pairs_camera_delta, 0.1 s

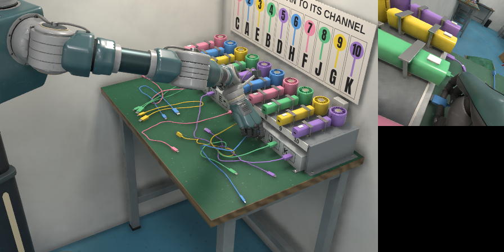R 220 33 1525, 20 72 66, 45 54 -72, 3, tips 17 34 106, 18 58 107, 6 45 62, -10 43 56, -22 42 51. Base. Camera 892, 0 -83 -55

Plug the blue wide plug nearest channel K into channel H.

position x=+5 y=-2 z=+1 rotation rx=-2.1 ry=+0.6 rz=-0.9 grip=-3 thumb thumb_x=+4 thumb_y=+18 thumb_z=-10 index index_x=+4 index_y=-18 index_z=-11 middle middle_x=+0 middle_y=+0 middle_z=+1 ring ring_x=+0 ring_y=-1 ring_z=+0 little little_x=+0 little_y=+0 little_z=+0 | base forward=+0 left=+0 turn_left=+0.0
